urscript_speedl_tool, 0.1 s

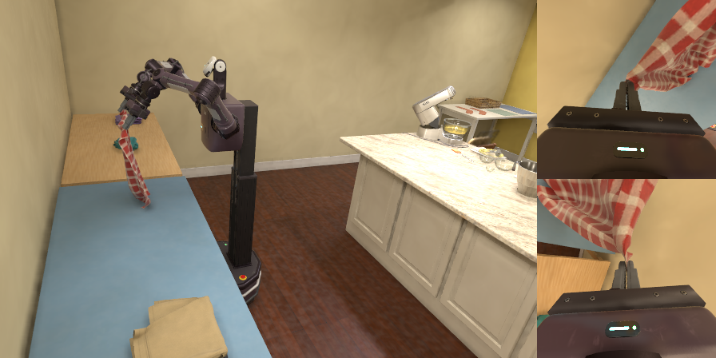R -732 567 1933, -52 78 -36, -43 -60 -68, 2. L -621 569 1683, -53 81 -24, 43 50 75, 2. Base. Camera 1846, 3 42 91, 100 -8 0

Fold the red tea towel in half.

speedl(in_tool([0.008, 0.068, -0.069, -0.07, -0.16, 0.50]), a=5) # right
rq_move(255) # right
speedl(in_tool([0.001, -0.066, -0.072, 0.16, 0.08, 0.60]), a=5) # left
rq_move(252) # left
set_base([0.000, 0.000, 0.00])
